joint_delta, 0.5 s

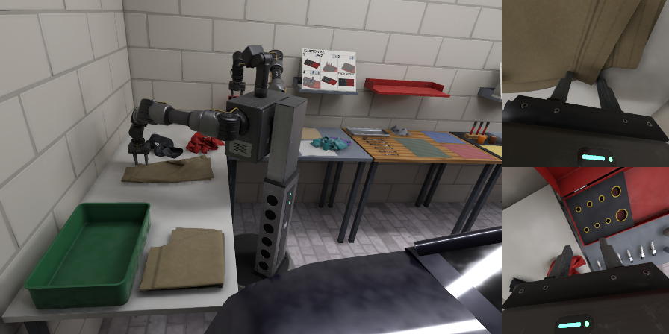R joints 144 53 -141 101 -83 18 10, 476 -515 1082, 7 -16 -99, -91 -42 0, 50. L joints 93 14 -126 59 -54 21 81, 664 215 818, 5 -9 -99, 86 50 0, 47. Torso joints 705. Base. Camera -552 1274 1626, 39 -80 -46, -88 -47 7

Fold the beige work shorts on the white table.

R499499500499500500500500 L498500500499501500500497 B500500500
